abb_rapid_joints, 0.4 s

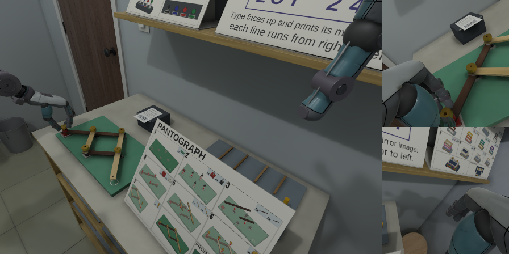R joints 149 38 -81 117 -92 115 -78, 590 -100 522, 0 -1 -100, 87 -50 0, 119, tips 21 -14 152, 30 130 154, 6 130 155. L joints 120 131 -107 112 87 -39 -2, 309 762 70, 2 -4 -100, -96 -28 -1, 16, tips 22 -39 153, 34 -75 155, 8 -76 154. Torso joints 435. Base. Camera 334 -136 609, 48 66 -58, 83 -56 6
T_ROB_R: MoveAbsJ [148.8,38.2,-81.2,116.7,-91.6,115.0,-78.0], vmax, fine, tool0;
T_ROB_R: g_MoveTo 119.0;
T_ROB_R: Set_thumb [21.3,-13.6,151.9];
T_ROB_R: Set_index [29.9,129.6,153.6];
T_ROB_R: Set_middle [5.8,130.3,154.5];
T_ROB_L: MoveAbsJ [119.9,130.6,-106.7,112.3,86.6,-39.4,-2.0], vmax, fine, tool0;
T_ROB_L: g_MoveTo 16.1;
T_ROB_L: Set_thumb [22.5,-38.7,153.1];
T_ROB_L: Set_index [33.7,-74.6,155.0];
T_ROB_L: Set_middle [8.2,-75.9,153.9];
Set_torso [435.0];
Set_base [0.0,0.0,0.0];

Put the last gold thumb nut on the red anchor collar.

T_ROB_R: MoveAbsJ [148.6,38.1,-81.3,116.7,-91.7,115.0,-78.0], vmax, fine, tool0;
T_ROB_R: Set_thumb [21.2,-13.5,151.9];
T_ROB_L: MoveAbsJ [127.7,126.9,-108.4,101.3,111.6,-55.2,-48.5], vmax, fine, tool0;
T_ROB_L: g_MoveTo 1.4;
T_ROB_L: Set_thumb [21.6,-45.7,151.1];
T_ROB_L: Set_index [32.6,-68.5,153.0];
T_ROB_L: Set_middle [9.2,-73.9,152.8];
Set_base [0.0,-0.1,0.0];
